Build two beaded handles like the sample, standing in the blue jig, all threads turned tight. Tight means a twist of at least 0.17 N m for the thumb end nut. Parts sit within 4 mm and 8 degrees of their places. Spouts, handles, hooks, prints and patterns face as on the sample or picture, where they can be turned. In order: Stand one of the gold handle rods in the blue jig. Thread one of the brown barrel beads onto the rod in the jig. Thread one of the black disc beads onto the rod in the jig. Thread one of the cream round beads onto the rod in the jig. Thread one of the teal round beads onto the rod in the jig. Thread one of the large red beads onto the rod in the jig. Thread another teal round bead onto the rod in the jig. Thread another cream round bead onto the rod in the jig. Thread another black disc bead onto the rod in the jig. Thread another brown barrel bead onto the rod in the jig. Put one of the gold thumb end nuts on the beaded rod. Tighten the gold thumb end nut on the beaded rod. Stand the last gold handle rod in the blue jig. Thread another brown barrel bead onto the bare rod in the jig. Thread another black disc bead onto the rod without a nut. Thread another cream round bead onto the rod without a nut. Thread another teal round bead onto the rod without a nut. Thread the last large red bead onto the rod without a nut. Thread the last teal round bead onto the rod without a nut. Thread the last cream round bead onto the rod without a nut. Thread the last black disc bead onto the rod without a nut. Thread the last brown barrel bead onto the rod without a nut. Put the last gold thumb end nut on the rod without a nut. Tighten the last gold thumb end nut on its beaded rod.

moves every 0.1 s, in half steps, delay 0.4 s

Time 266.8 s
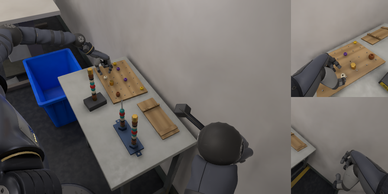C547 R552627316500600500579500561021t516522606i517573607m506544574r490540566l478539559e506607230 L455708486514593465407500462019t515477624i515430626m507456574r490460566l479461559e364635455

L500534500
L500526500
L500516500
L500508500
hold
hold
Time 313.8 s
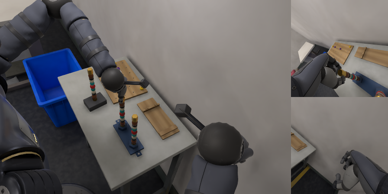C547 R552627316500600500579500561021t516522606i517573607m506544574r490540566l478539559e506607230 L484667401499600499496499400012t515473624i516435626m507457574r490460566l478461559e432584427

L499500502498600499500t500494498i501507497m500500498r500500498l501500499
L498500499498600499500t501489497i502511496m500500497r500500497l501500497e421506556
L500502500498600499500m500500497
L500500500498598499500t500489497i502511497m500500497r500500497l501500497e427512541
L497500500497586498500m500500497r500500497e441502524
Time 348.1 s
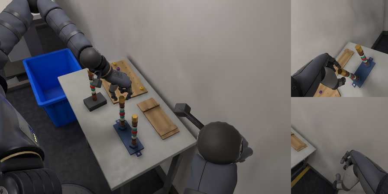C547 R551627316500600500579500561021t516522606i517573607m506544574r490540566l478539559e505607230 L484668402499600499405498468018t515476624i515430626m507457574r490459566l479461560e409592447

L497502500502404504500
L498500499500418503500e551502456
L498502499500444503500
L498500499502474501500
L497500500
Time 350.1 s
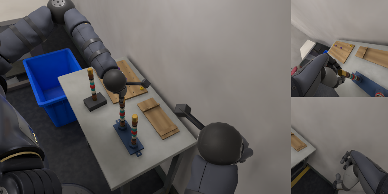C547 R552627316500600500579500561021t516522606i517573607m506544574r490540566l478539559e505607230 L484668401499600499499499400007t516471624i517441625m507457573r490459565l479461558e433592430

L500498500500572500500m500500497r500500497l500500498
L500498500498568499500e446494535
L500498500498542499500t503468486m500500497r500499497l500500498
L498498499498516499500
Lm500500497r500499498l500499498
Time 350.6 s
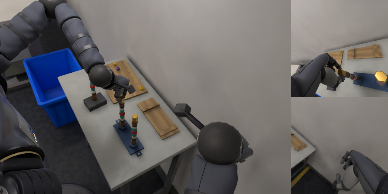C547 R552627316500600500579500561021t516522606i517573607m506544574r490540566l478539559e505607230 L484668401498600499444498417006t516470624i516441625m507456568r490459561l479460554e422590439

hold
L500498500500504500500m500499498r499499498l500499499
L500498500500530500500
L499500502500558500500
L497500500498570499500e441506531
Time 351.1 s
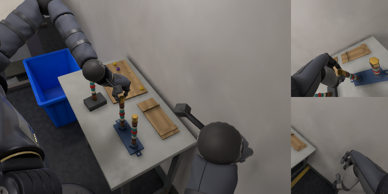C547 R552627316500600500579500561021t516522606i517573607m506544574r490540566l478539559e505607230 L484668401499600499429498430006t516470624i516440625m507456565r490459558l479460552e418590442

L497498500498572499500
L498498499498574499500
L500500500498570499500
L500498500498544499500
hold
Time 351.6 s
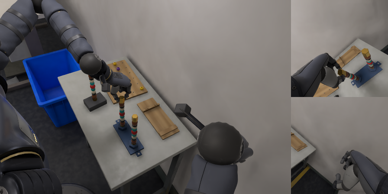C547 R552627316500600500579500561021t516522606i517573607m506544574r490540566l478539559e505607230 L484668401499600499404498471007t517470624i516440625m507455563r490458556l478459551e406591448

hold
Lt499469486r500499499l500499500
hold
hold
hold
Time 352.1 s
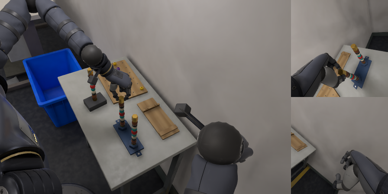C547 R552627316500600500579500561021t516522606i517573607m506544574r490540566l478539559e505607230 L484668401499600499400499504007t519469624i516440625m507455563r490458556l478459551e400593450

L498498499
Lt498469487i506531484
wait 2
L498498499500520500500e494490498
L498498499500542500500
L497498500500550500500
L497498500498548499500
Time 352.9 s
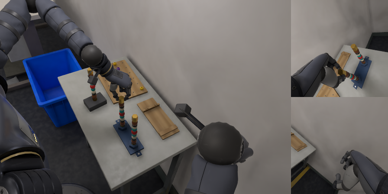C547 R552627316500600500579500561021t516522606i517573607m506544574r490540566l478539559e505607230 L484668401499600499400499504007t518469624i516440625m507455563r490457556l478458551e400593450

L500498500498548499500
L500498500500546500500
L498498499500530500500t497469487
L498498499500512500500
L498498499500504500500
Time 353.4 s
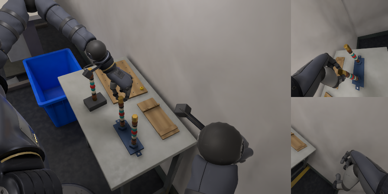C547 R552627316500600500579500561021t516522606i517573607m506544574r490540566l478539559e505607230 L484668401499600499410500543007t518469624i516440625m507455563r490457556l478458551e398594452

hold
hold
L498498499500520500500
L498498499500540500500
L497498500500550500500
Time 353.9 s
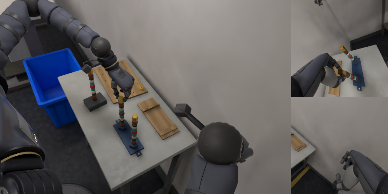C547 R552627316500600500579500561021t516522606i517573607m506544574r490540566l478539559e505607230 L484668401499600499417500555007t518469624i516440625m507455563r490457556l478458551e398598453

L497498500500552500500e523534499
L498498499498550499500t495469486i506532483
L500498497498546499500
L498498499500530500500
hold
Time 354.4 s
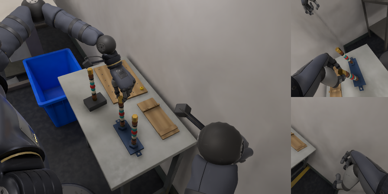C547 R552627316500600500579500561021t516522606i517573607m506544574r490540566l478539559e505607230 L484668401499600499439500579007t519469624i516440625m507455563r490457556l478458551e401606453

hold
L498498499500502500500
hold
hold
L500498500500518500500t493469486
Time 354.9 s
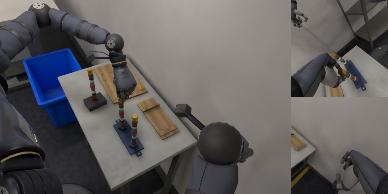C547 R552627316500600500579500561021t516522606i517573607m506544574r490540566l478539559e505607230 L484668401499600499457501590007t519469624i516440625m507455563r490457556l478458551e404610453

L497498500500536500500e526510491
L497498500500542500500
L500498500500542500500
L500498500500542500500
L498498499500540500500t490469486e533504484
L497498500500526500500
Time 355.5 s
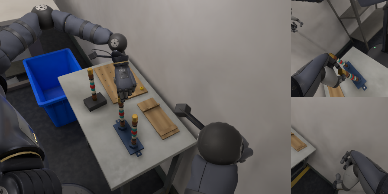C547 R552627316500600500579500561021t516522606i517573607m506544574r490540566l478539559e505607230 L484668401499600499476501597007t519469624i516440625m507455563r490457556l478458551e408611451

L497498500
hold
hold
Lt495484495i503518493
Lt501500500i500501500
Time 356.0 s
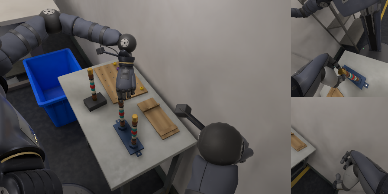C547 R552627316500600500579500561021t516522606i517573607m506544574r490540566l478539559e505607230 L484668401499600499501501600006t521469624i516440625m507455563r490457556l478458551e414613449

Lt500501500i500499500
Lt499502500i500497500
Lt498503500i500497500
L500498500t497507500i500492500m500500502r500501502l500501501
L498484499500498500500t496515500i500483500m500501505r501503503l501502505
